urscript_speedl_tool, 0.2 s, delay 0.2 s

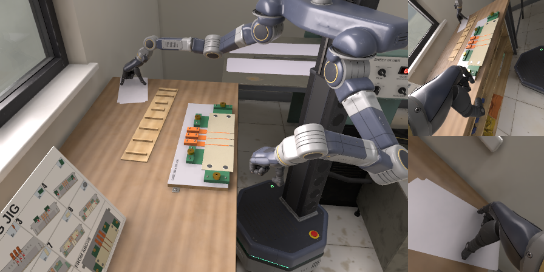R -362 747 1453, -2 100 0, -100 -2 -4, 73, tips 16 -15 121, 15 104 124, 7 44 74, -10 40 66, -22 39 60. L 186 640 658, 1 100 0, 64 0 -77, 25, tips 17 -19 107, 16 -75 108, 6 -44 74, -10 -40 66, -21 -39 59. Base. Camera 1578, 0 60 80, 100 -1 0

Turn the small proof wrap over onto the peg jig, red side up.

speedl(in_tool([0.005, -0.005, 0.006, 0.11, -0.01, -0.03]), a=5) # right
rq_move(63) # right
set_thumb([0.000, 0.000, 0.000]) # right
set_index([-0.004, 0.005, 0.000]) # right
set_middle([0.000, 0.000, 0.000]) # right
set_ring([0.000, 0.000, 0.000]) # right
set_little([0.000, 0.000, 0.000]) # right
speedl(in_tool([0.000, 0.000, 0.000, 0.00, 0.00, 0.00]), a=5) # left
rq_move(187) # left
set_thumb([0.000, 0.000, 0.000]) # left
set_index([0.000, 0.000, 0.000]) # left
set_middle([0.000, 0.000, 0.000]) # left
set_ring([0.000, 0.000, 0.000]) # left
set_little([0.000, 0.000, 0.000]) # left
set_base([0.000, 0.000, 0.00])
